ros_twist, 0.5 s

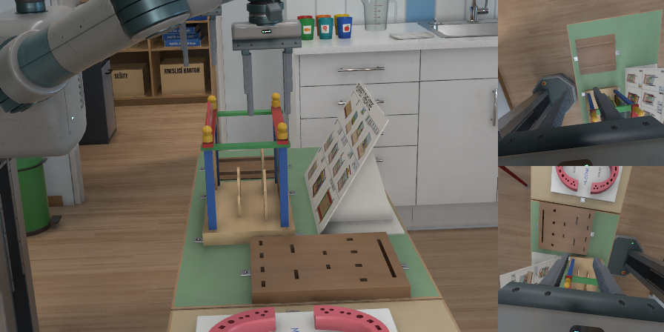R 550 -223 308, 0 0 -100, -100 0 0, 60. L 391 321 308, 1 0 -100, 100 0 1, 61. Base. Camera 501 -1658 660, 0 95 -31, 100 -2 -4

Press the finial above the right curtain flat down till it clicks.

right_twist: {linear: {x: 0.000, y: 0.000, z: 0.000}, angular: {x: 0.00, y: 0.00, z: 0.00}}
right_gripper: {position: 0.060}
left_twist: {linear: {x: 0.000, y: -0.005, z: 0.000}, angular: {x: 0.00, y: 0.00, z: 0.00}}
left_gripper: {position: 0.061}
cmd_vel: {linear: {x: 0.000, y: 0.000}, angular: {z: 0.000}}
